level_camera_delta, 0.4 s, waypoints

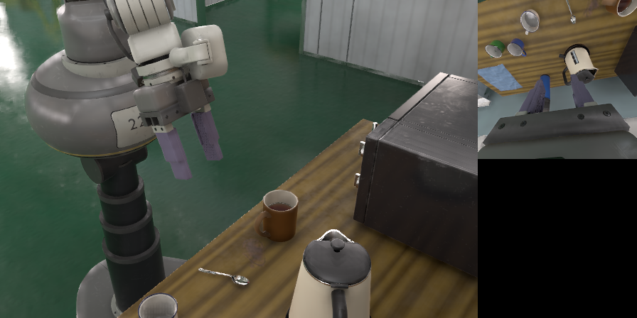R -65 377 556, 28 93 -24, 66 0 75, 51. Camera 723, -1 56 83, 100 2 0

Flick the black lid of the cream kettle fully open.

R599548505475498471500
